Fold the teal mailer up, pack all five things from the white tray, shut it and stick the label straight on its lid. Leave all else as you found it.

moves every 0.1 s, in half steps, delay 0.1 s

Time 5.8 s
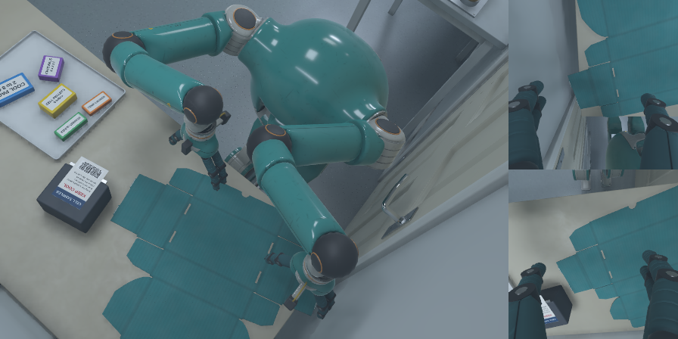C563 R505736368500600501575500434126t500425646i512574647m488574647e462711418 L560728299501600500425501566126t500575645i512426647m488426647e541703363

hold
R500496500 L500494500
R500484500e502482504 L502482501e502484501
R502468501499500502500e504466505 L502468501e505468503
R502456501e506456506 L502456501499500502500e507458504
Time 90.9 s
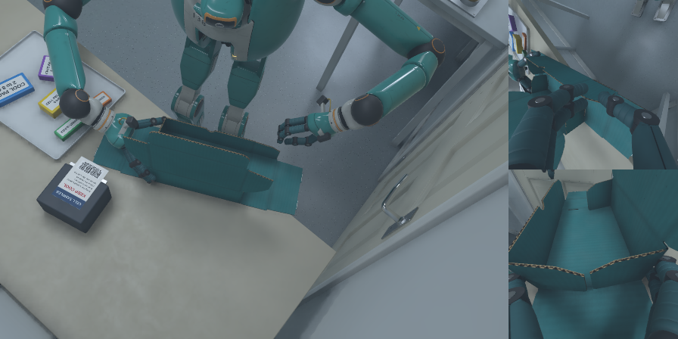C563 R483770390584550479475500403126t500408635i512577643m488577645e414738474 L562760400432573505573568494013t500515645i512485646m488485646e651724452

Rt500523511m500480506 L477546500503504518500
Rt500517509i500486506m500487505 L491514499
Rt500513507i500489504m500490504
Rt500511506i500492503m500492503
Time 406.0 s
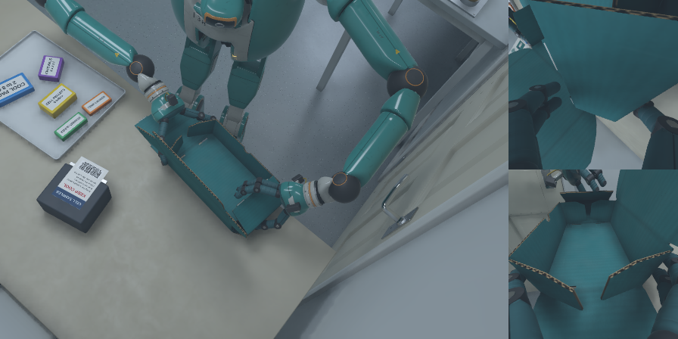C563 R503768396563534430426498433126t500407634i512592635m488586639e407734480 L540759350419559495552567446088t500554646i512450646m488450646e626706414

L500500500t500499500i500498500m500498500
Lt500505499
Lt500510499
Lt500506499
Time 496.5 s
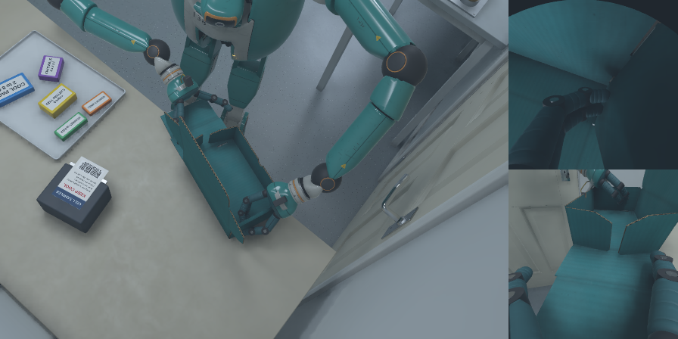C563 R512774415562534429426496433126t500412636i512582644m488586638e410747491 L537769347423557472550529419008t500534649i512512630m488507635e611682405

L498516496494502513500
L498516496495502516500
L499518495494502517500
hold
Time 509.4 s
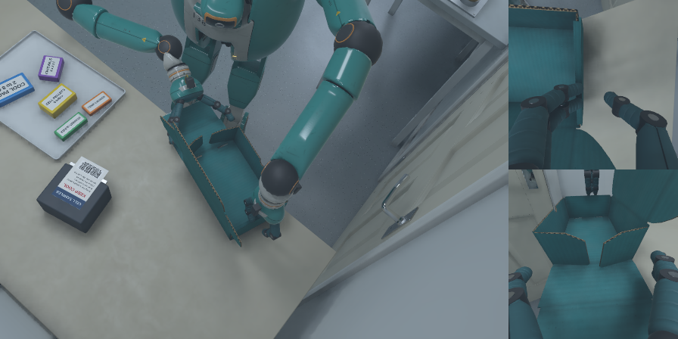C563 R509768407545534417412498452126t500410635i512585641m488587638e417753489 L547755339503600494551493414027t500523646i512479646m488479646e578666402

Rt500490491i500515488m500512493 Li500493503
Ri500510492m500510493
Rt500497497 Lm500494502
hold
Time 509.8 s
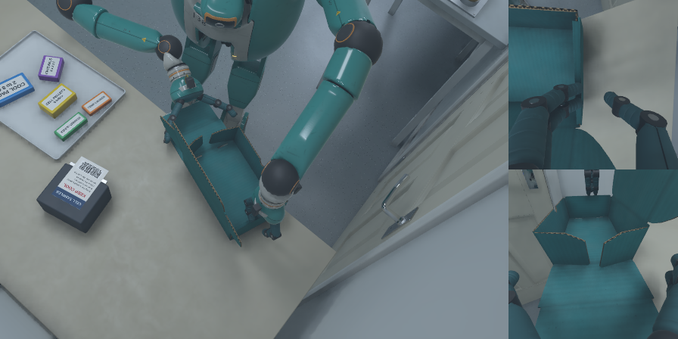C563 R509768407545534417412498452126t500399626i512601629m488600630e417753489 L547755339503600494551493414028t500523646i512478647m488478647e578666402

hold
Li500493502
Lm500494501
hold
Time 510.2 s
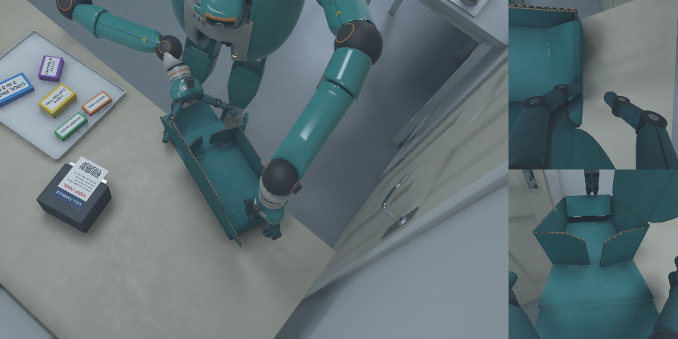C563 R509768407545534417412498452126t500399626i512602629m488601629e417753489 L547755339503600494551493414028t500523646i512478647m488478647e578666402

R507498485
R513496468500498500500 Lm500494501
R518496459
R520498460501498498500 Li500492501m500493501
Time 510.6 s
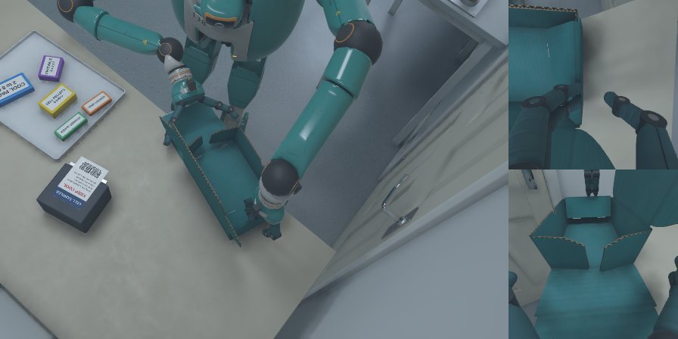C563 R511768403545534418413498451126t500399626i512602629m488601629e419752485 L547755339503600494551493414028t500523646i512478647m488478647e578666402

R516500465e515492467
R514500469e515492472
R515502472e517496475
R516500474 Lm500494502
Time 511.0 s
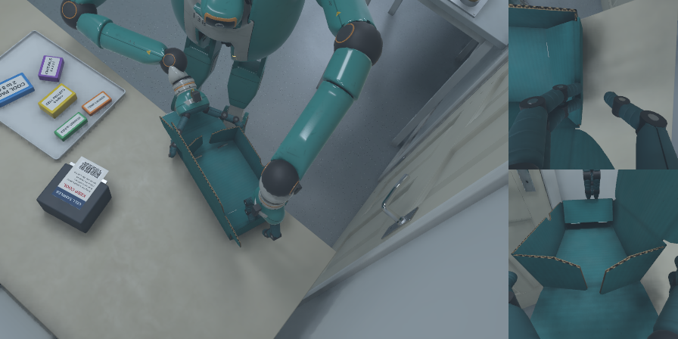C563 R515768396546534418413499450126t500399626i512602629m488601629e423751478 L547755339503600494551493414029t500523646i512477646m488477646e578666402

R509502485 Li500493502
hold
R499500497
Li500493503
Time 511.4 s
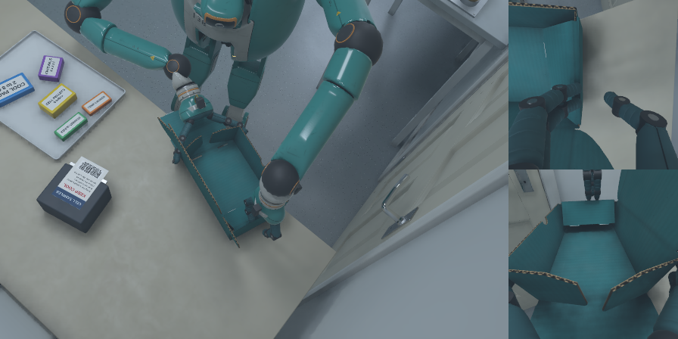C563 R517768393546534418413499451126t500399626i512602629m488601629e424751477 L547755339503600494551493414029t500523646i512477646m488477646e578666402

Rt500502502i500497502m500497502
R500500500t500510510i500488508m500489507
Rt500503503i500497502m500497502
Rt500507505i500495504m500495504 Lm500495502
Rt500502500i500499501m500501500 Li500493502
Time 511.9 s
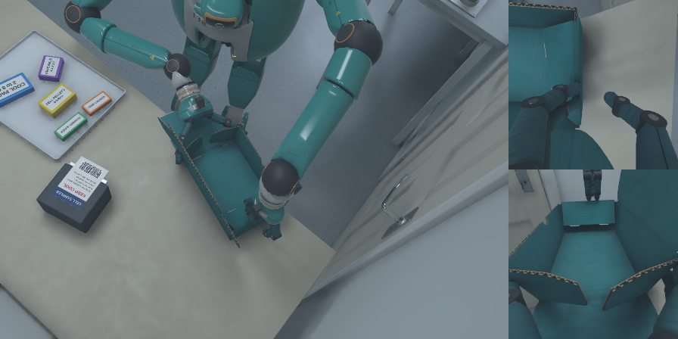C563 R517768393546534418413499450126t500404630i512598632m488595634e424751477 L547755339503600494551493414029t500523646i512477647m488477647e578666402

Rt500505503i500494504m500496502
Lm500495502
Rt500503503
Rt500503503m500498501
Rt500504503i500494503m500498501 Li500493502
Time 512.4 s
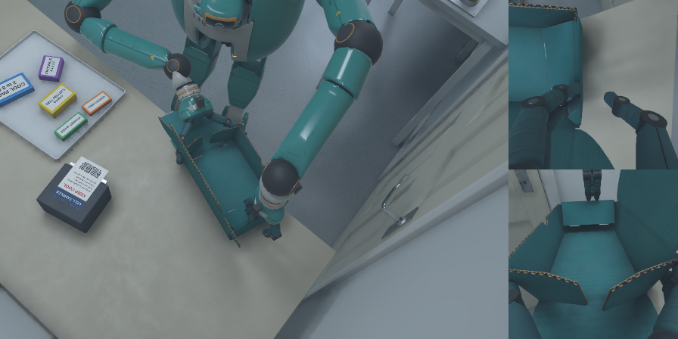C563 R517768393546534418413499451126t500404631i512596633m488591635e424751477 L547755339503600494551493414029t500523646i512477647m488477647e578666402

Rt500506504i500494504 Lm500495502
Ri500494504m500497501
Rt500506504m500497501
Rt500506504i500494504m500497502
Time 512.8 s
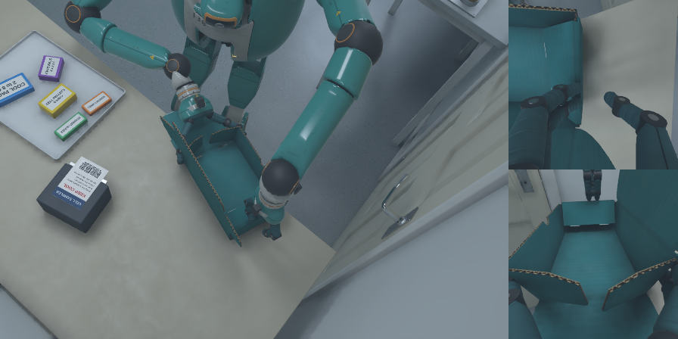C563 R517768393546534418413499450126t500406632i512594634m488589636e424751477 L547755339503600493551493414029t500523646i512478647m488478647e578666402

Rt500506504i500493504m500497502
Rt500506504m500497502
Rt500507505i500493504m500495503
Rt500507505m500494503
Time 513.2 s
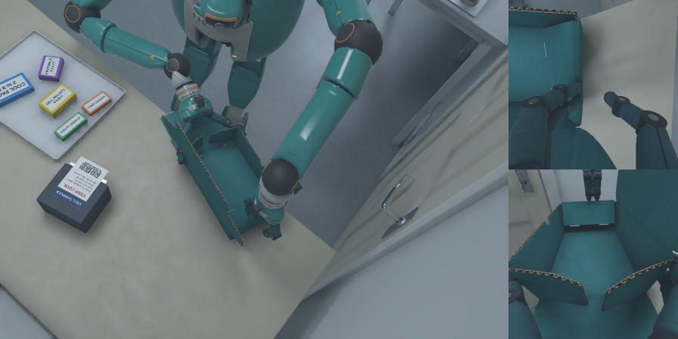C563 R517768393546534418413499450126t500408633i512592635m488588637e424751477 L547755339503600493551493414029t500523646i512478647m488478647e578666402

Rt500508505i500493504m500493503
Rt500509505i500492504m500492504
Rt500509505m500492504
Rt500509505i500494503m500492504 Lm500494501
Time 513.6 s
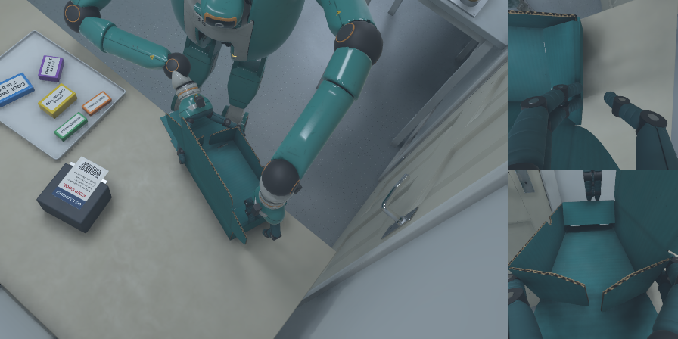C563 R517767393546534418413499450126t500412636i512588637m488585639e424751477 L547755339503600493551493414028t500523646i512478647m488478647e578666402

Rt500508505m500491504
Ri500495503m500491504 L500514504502500501500t500503500i500489502m500491501
Rt500508504i500495503m500490504 L502512504500500519500t500511500i500479501m500481500e545508499
Rt500507504 L508510502499498539500t500512500i500476501m500478500e597520503
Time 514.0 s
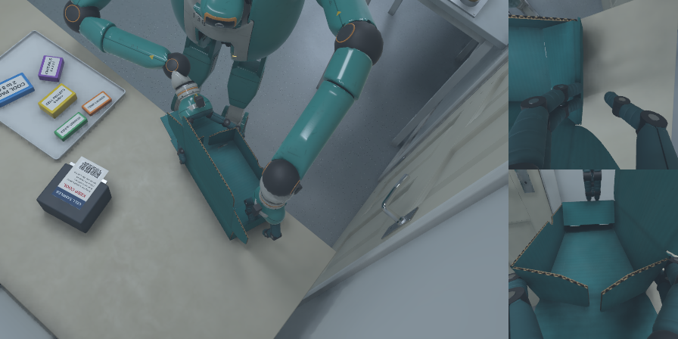C563 R516767393546534418413499450126t500413637i512586638m488583639e424750477 L547755339498600493551495414033t500526646i512478646m488476646e582666402

Rt500505503i500497502m500492504 L509508501498498550500i500474501m500478500e612530508
L507506500497498552500i500473501m500494500e602536513
Rt500504503i500498501 L505508499502496550500i500473501m500505500
Ri500499501 L507512497509494550500i500478501m500508500
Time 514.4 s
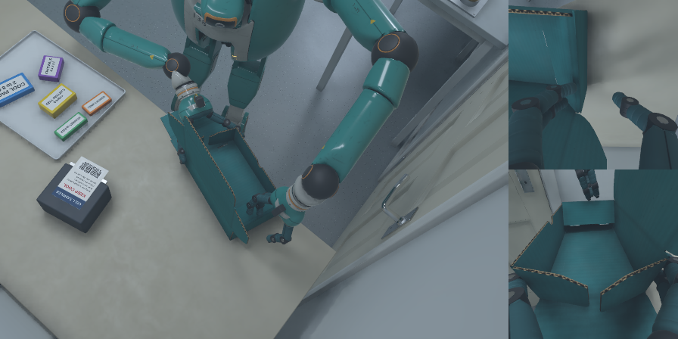C563 R517767393546534418413499450126t500413637i512585638m488583640e424750477 L548756339462592492551514415061t500535646i512456647m488459647e604674404

Rt500502502 L512510491515492549500i500505500
Rt500502501i500501500m500495503 L509508494520490545500i500514500
Rt500501501i500501500m500498502 L497510501523492540500i500515500m500502500
Rt500500501m500501500 L488510509524494533500
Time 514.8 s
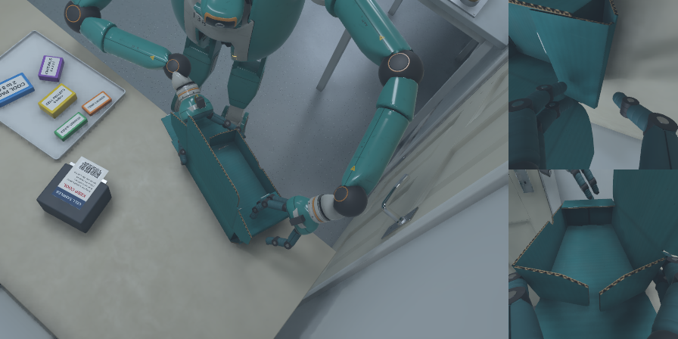C563 R517767393546534418413499451126t500412637i512586638m488583640e424750477 L548757338434575500547542423055t500536646i512462647m488465647e610687404

Rt500499500m500501500 L479514515518496520500
Rm500502499 L473516521511498509500
Rm500502499 L471516524t500499500
Rt500500499i500500499m500502499 L474514524500500500500
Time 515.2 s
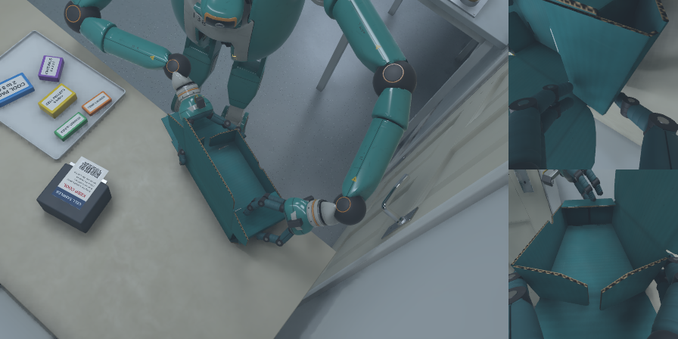C563 R517768393546534418413499451126t500410636i512588637m488586639e424750477 L543760342426568505544554428054t500536646i512465647m488466647e610692404

Rm500502499 L483508516
Rm500502499
Rt500501501i500498502m500500499 L499502502
Rt500503502i500495504m500498501
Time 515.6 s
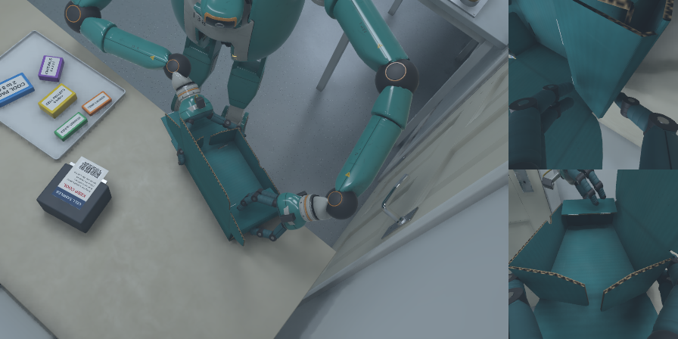C563 R517768393546534418413499451126t500408634i512590636m488588638e424750477 L541761344427568505544553428054t500536646i512465647m488466647e611691404

Rt500506504i500491506m500495503 Li500504500m500504500
Rt500507504i500488506m500494503 L494506506494500499500t500499500i500505500m500505500
Rt500505503i500490505m500495502 L488508512488498497500i500506500m500505500
Rt500502502i500494503m500498501 L491512511477498491500i500506500m500505500
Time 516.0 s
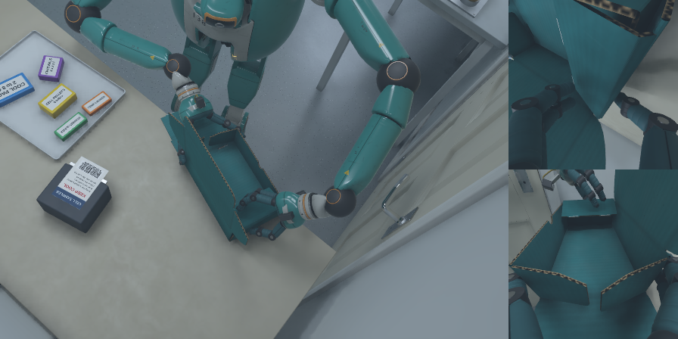C563 R517768393546534418413499451126t500411636i512585639m488584639e424750477 L540762345427569501545549426050t500537646i512469647m488469647e613690405

Rt500501501i500499501m500501500 L496520507469498486500t500499500i500506500m500505500
Rt500500501i500501500 L497524505463498484500i500506500m500506500
Ri500502499m500501499 L498524503463498484500i500500499m500506500
Rt500501500 L500522500464498485500m500506500
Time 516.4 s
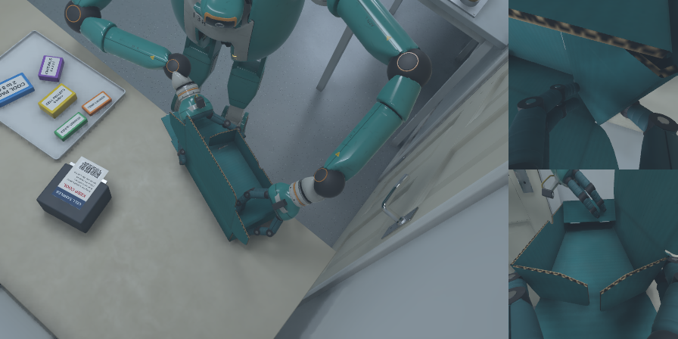C563 R517768393546534418413499451126t500410636i512587638m488586639e424750477 L539766346436574481550522417044t500537646i512475647m488475647e616684408

Rt500501500m500501499 L501522498466498486500i500498500m500506500
Ri500500501 L501520498468498487500m500506500
Ri500500501m500502499 L501516498472500488500m500506500
Ri500498501m500501500 L502510497479500492500m500506500
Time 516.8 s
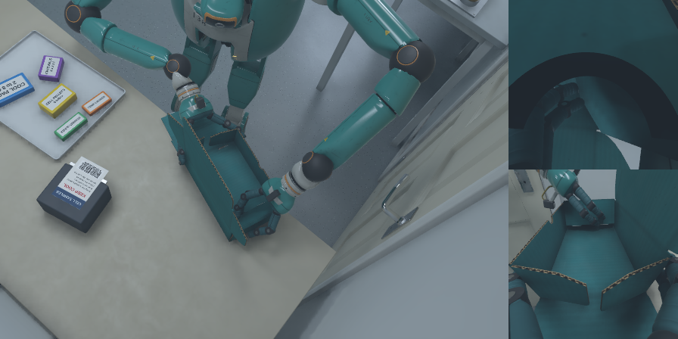C563 R517768393546534418413499451126t500410635i512590637m488587638e425750477 L539770345443573463552497414042t500536646i512472647m488482647e613678407

L502506497484500495500m500503500
Ri500498501 L505504496491500499500t500491498i500506498m500506497
L502502497498500503500t500482496i500513497m500512495
L503502495503500507500t500475492i500518494m500517492
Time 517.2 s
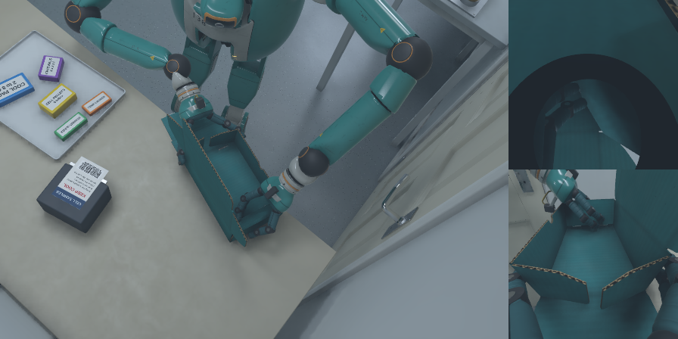C563 R517768393546534418413499451126t500410635i512590637m488588638e425750477 L540771344443571457552490415031t500530645i512477646m488487645e612677407

Ri500499500m500501499 L503500495506500506500t500482495i500513496m500512495
Rt500501501 L504500498506500506500i500509498m500510497
L502496497507500507500t500490498i500505500m500508499
Rt500503502i500494504m500498501 L504498498507500507500t500489497i500505500m500509498
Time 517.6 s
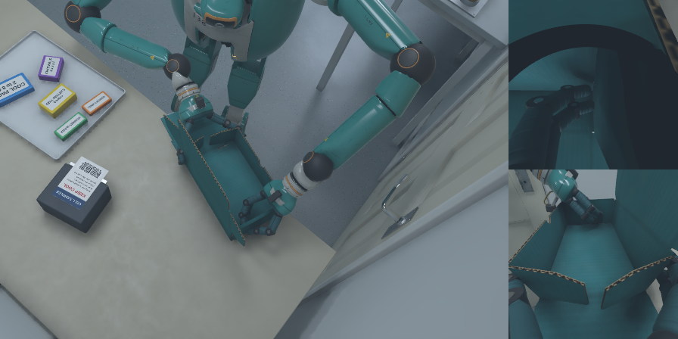C563 R517768393546534418413499450126t500408634i512591636m488588637e424750477 L541771343440570460552496415008t500518642i512491642m488496643e617683408

Rt500504503i500492505m500496502 L505498496507500507500t500489496i500505499m500510496
Ri500491505 L502498497506500506500t500485495i500508498m500515494
Ri500493504m500498501 L502498497503500507500i500507498m500516493
Rt500503502i500497502 Lt500485494m500517493
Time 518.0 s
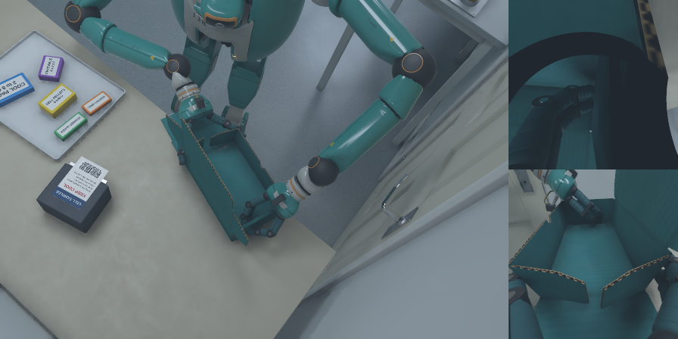C563 R517768393546534418413499451126t500409635i512588638m488586638e424750477 L541770342437568463552502415004t500517643i512495642m488496645e620688409

Rt500502501i500499501m500501500 Lt500484494i500507498m500519492
Lt500484493
Rt500501501i500499501 Lt500483493i500508497m500519491
Ri500499500m500501499
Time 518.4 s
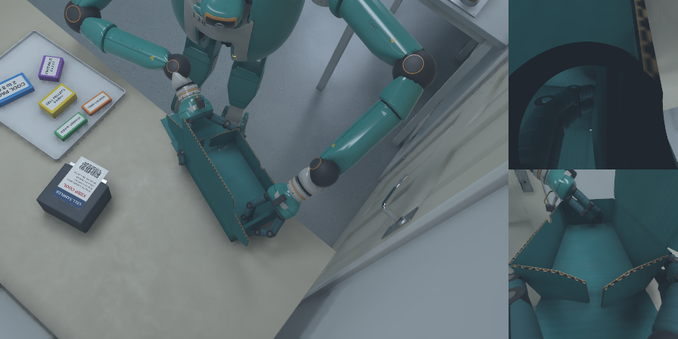C563 R517768393546534418413499451126t500409635i512589637m488587638e424750477 L541770342436568463552502415004t500517644i512496643m488496646e621689410

Ri500499500 L500502500500500504500
Rt500501500i500499500m500501499 L500502500501500510500
L502502501501498510500
L503500499500498512500
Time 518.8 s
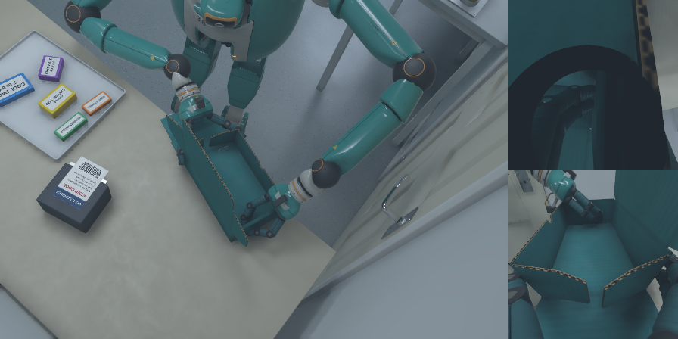C563 R517768393546534418413499450126t500409635i512590636m488588637e424750477 L541770343433565463552505415004t500517644i512496643m488496646e623693411

L501500498501500510500t500482492i500508496m500520490
Rt500501501i500495503m500499501 L503502499500500507500
Rt500505503i500496502m500497502 L500504500499498506500
L498508499498498508500
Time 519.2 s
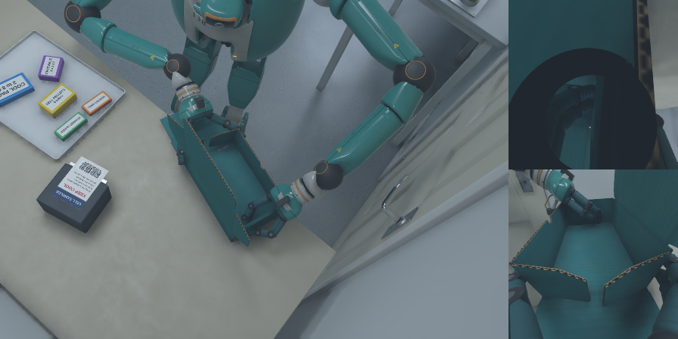C563 R517768393546534418413499451126t500410636i512589637m488587638e424750477 L541770342430561463552508415004t500517644i512496642m488496647e625697412

Rt500503502i500498501m500498501 L498512499498500508500
Rt500501501i500499501m500499500 L498516499496500507500
Rt500499500m500501500 L497518498495500509500
Ri500499501 L497520498495500511500t500481492i500507497m500519490
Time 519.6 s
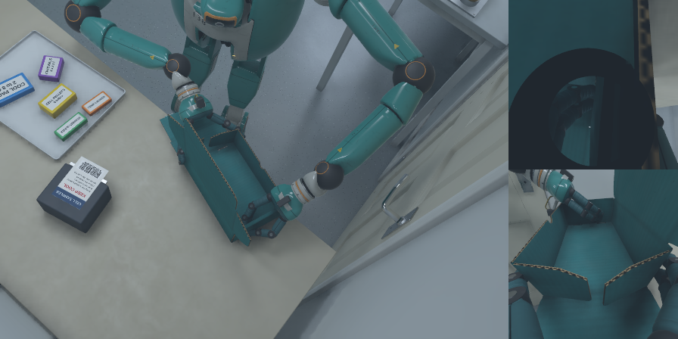C563 R517768393546534418413499451126t500411637i512590636m488587638e424750477 L541770342430560462552507415004t500517644i512496643m488496647e626698413

Rt500499499
Rt500498499i500499500m500501499
Ri500499500m500501499
hold
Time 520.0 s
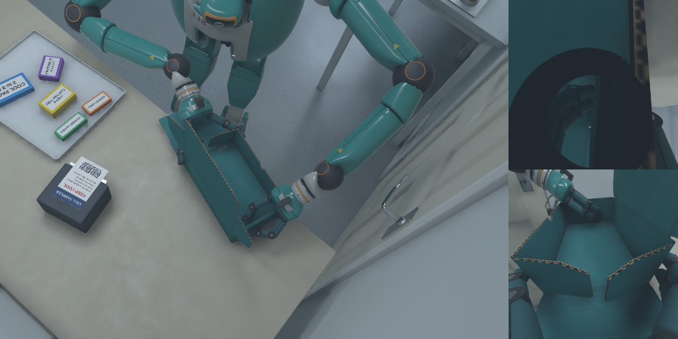C563 R517768393546534418413499451126t500409636i512591635m488589637e424750477 L542770342430560462553507415004t500516644i512495643m488495647e626698413

Lt500497498
Ri500498502 Lt500513500
Lt500511499
Lt500511499i500507497
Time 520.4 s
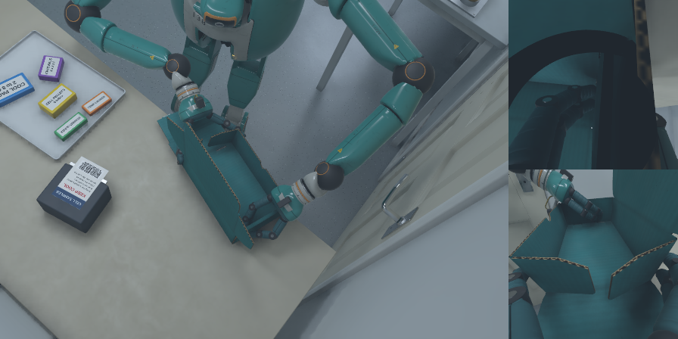C563 R516768393546534418413499451126t500409636i512593634m488590637e424750477 L542770342429560462552507415007t500525644i512500641m488502644e626699413

Ri500495504 Lt500512498
Ri500498501 Lt500509498
Lt500504499
Ri500500499 Lt500492502
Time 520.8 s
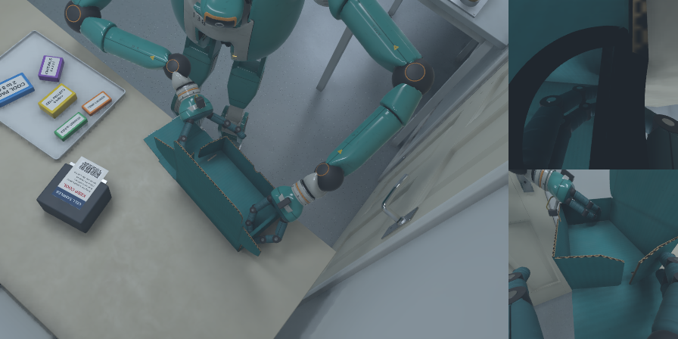C563 R517768393546534418413499451126t500409636i512589637m488590637e425750477 L542770341429559461552508415013t500537642i512504640m488511639e626699413

Ri500501499 Lt500492502
Lt500490502
Lt500486500
Lt500484499
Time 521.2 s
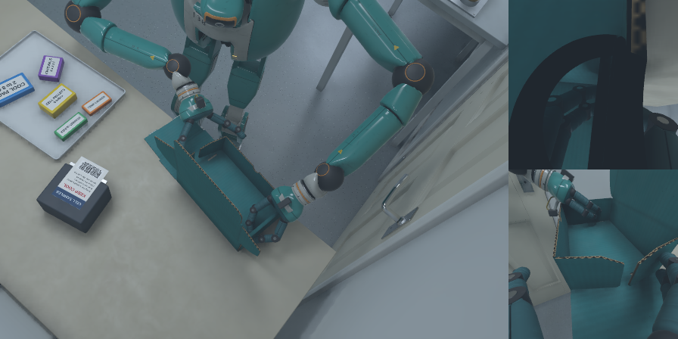C563 R517768393546534418413499451126t500409636i512589637m488590637e425750477 L542770341429559461553507415008t500531645i512504640m488509640e626699413

Lt500482497
Lt500482495
Lt500486494
hold
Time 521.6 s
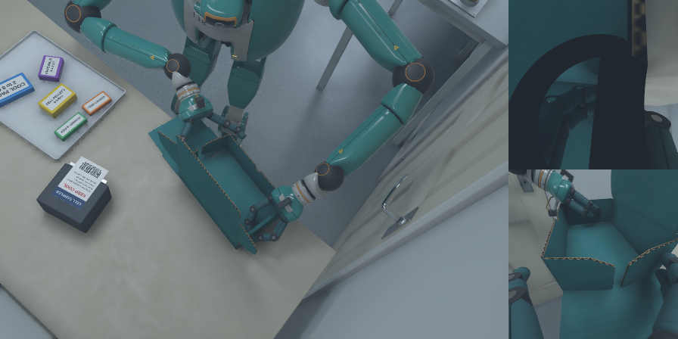C563 R517768393546534418413499451126t500409636i512590636m488590637e425750477 L542770341429559461553507415006t500527645i512503640m488505642e626699413

hold
L495520509496502510500
L495522509495502511500
L496522507494502513500
L496524507494502513500
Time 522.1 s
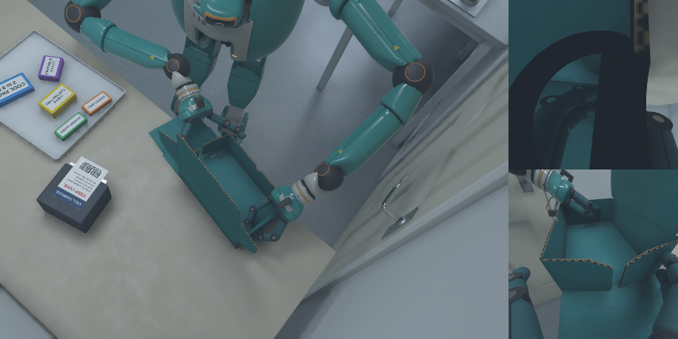C563 R517768393546534418413499451126t500409636i512590636m488590637e424750477 L542770341429558460553507415006t500527644i512503640m488505642e627701414

L495526509494502513500
L495528509494502513500
hold
L492532509
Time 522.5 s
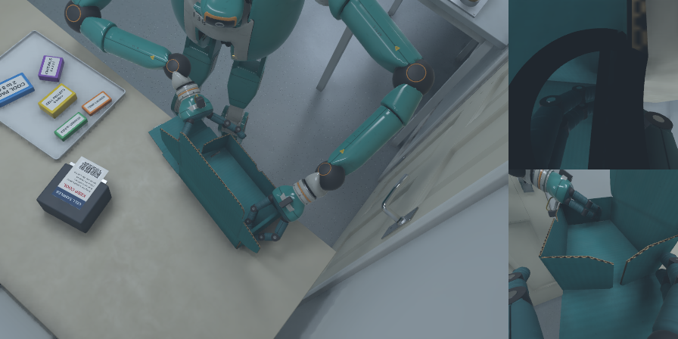C563 R517768393546534418413499451126t500409636i512590636m488590637e425750477 L542769341428555459553506415006t500527644i512503640m488505642e628702414

L492532509496504510500
hold
hold
L489536510500504507500
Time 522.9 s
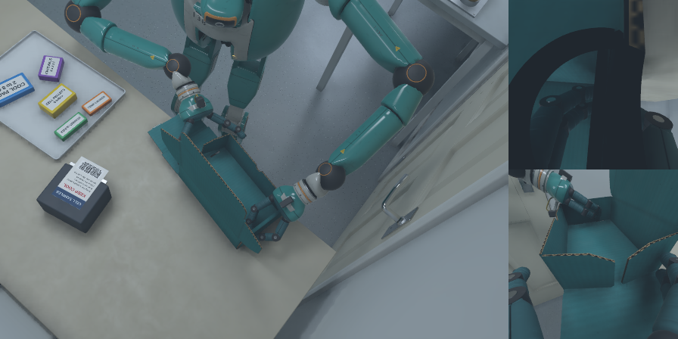C563 R517768393546534418413499451126t500409636i512590636m488590637e425750477 L542769341428555459553506415006t500527644i512503640m488505642e628702415

L489538510501504505500
L489538510502504504500
L489538510502504504500
L489538510502504504500
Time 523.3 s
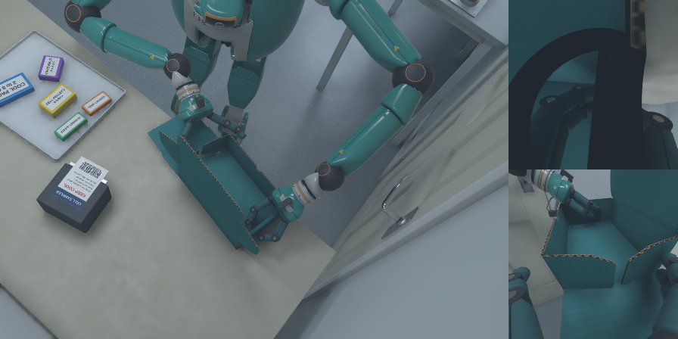C563 R517768393546534418413499451126t500409636i512590636m488590637e425750477 L542770340429559460553507416006t500527644i512503640m488505642e626699413

L489538510502504504500
hold
hold
Lt500504501i500493505m500493505
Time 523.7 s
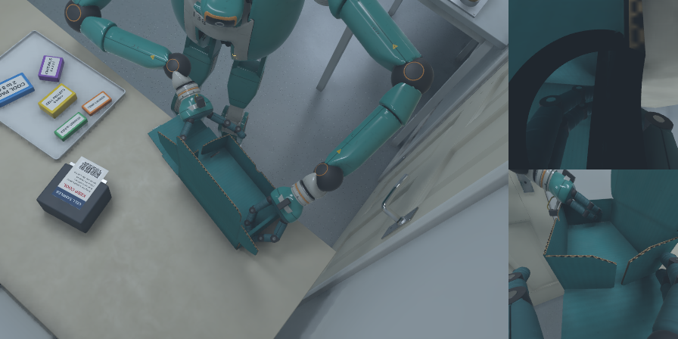C563 R517768393546534418413499451126t500409636i512590636m488590637e425750477 L542771341431560461553507416005t500526644i512503640m488505642e625698412

Lt500506501i500490506m500490506
Lt500508501i500489506m500487506
Li500493504m500490505
Lt500501500i500498501m500495501
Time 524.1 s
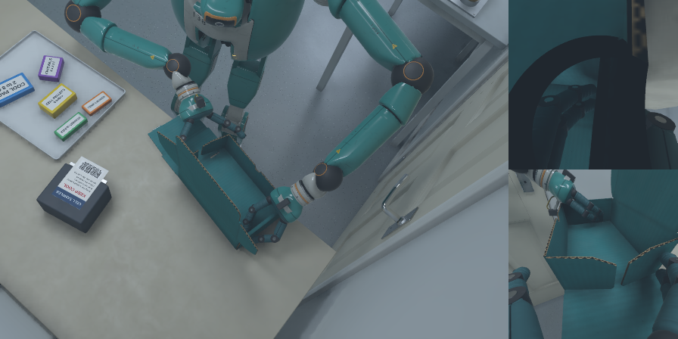C563 R517768393546534418413499451126t500409636i512590636m488590637e425750477 L542771341431562461554507416021t500532645i512493646m488495648e624697412

Lm500499499
Lt500498501m500500498
Lm500500498
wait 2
L492524505498504508500
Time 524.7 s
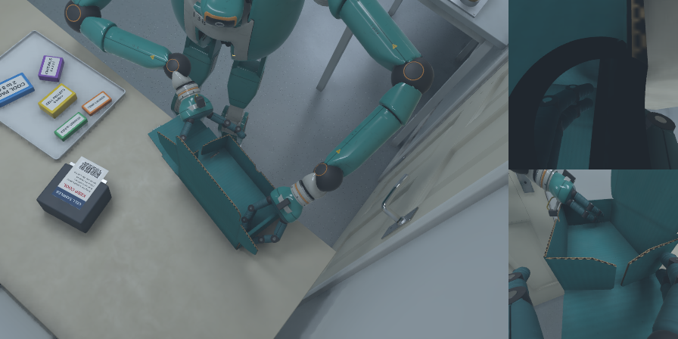C563 R517768393546534418413499451126t500409636i512590636m488590637e425750477 L542771341431562462554507416022t500532646i512492646m488493647e624697412

L493518503500502504500
L495508501500500504500
L496500500497500505500
L496494500
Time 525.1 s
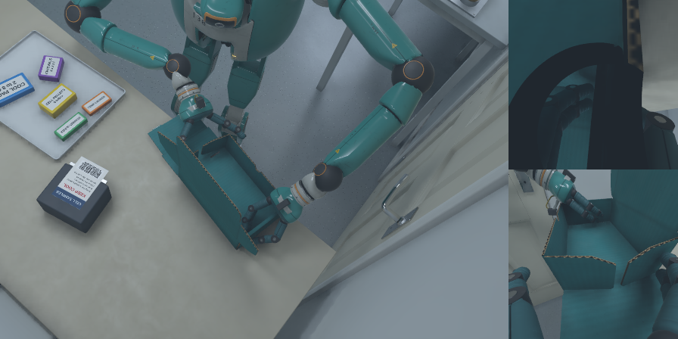C563 R517768393546534418413499451126t500409636i512590636m488590637e424751477 L542771341433563462554507416022t500532646i512492646m488492647e624695411

L496492502
L500494504
L501496503
L501498503
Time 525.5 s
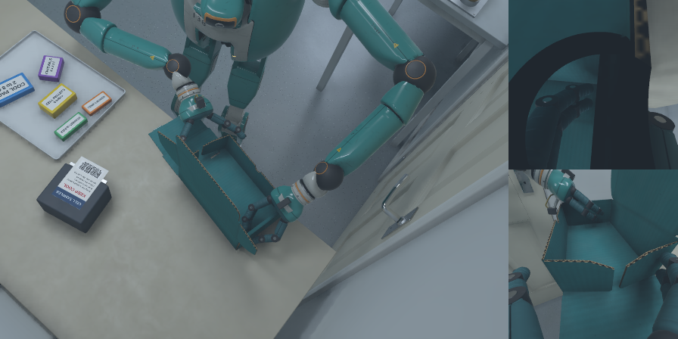C563 R517767393546534418413498451126t500409636i512590636m488590637e424750477 L542769341431561461554507416022t500532646i512492646m488492647e625695412

hold
L500504500
hold
hold
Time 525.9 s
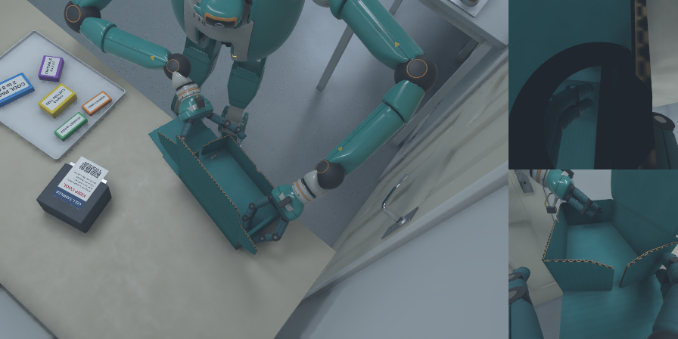C563 R517767393546534418413499451126t500409636i512590636m488590637e424750477 L542768341431561461554507416022t500532646i512492646m488492647e625695412

hold
hold
hold
L499506502
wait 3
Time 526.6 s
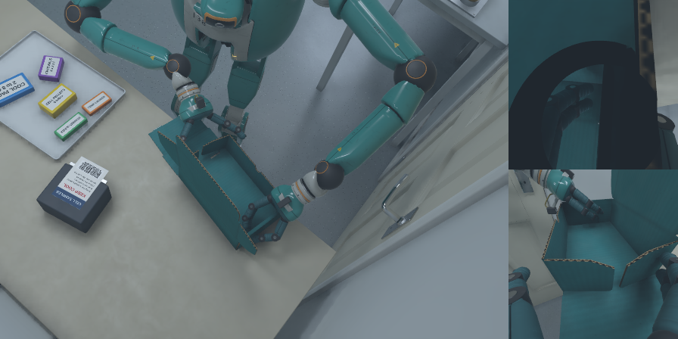C563 R517768393546534418413499451126t500409636i512590636m488590637e424750477 L542769341431561461554507416022t500532646i512492646m488492647e625696412

R492498521 L503480495505498491500t500494500i500483500m500482500
R480494540499498502500 L507456493510496483500
R473490540498494511500 L503438495515498476500
R474490531498488518500e455458496 L501438503518498471500e456406492
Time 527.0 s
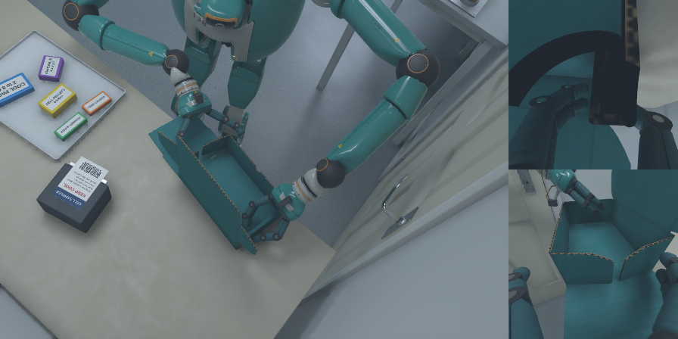C563 R514767398546534418414497450126t500409636i512590636m488590637e420749481 L543763340437568463556507417031t500527646i512480647m488479647e620681410

R474486524497480528500e447430479 L498442508519496469500i500497500
R469484523495474539500e443404470 L493454515522494469500
R465482523491468541500 L478466531524488468500e439436493
R463484522488464539500 L466480552528480466500e432446492
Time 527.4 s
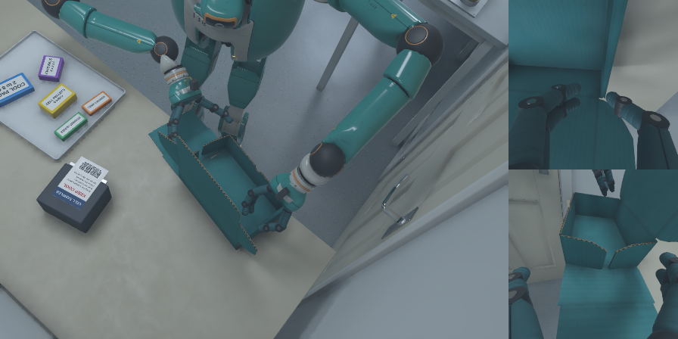C563 R508763404550543425427475437126t500409636i512590636m488590637e408730476 L543751343456585473560506421034t500526646i512475647m488475647e609664409

R464486520483464539500 L459488564531474465500e427460488
R464486520480462537500 L455490566531472465500e425478485
R464484520477460533500 L455488566532470463500e417482487
R462484519477460533500 L458492566532470463500
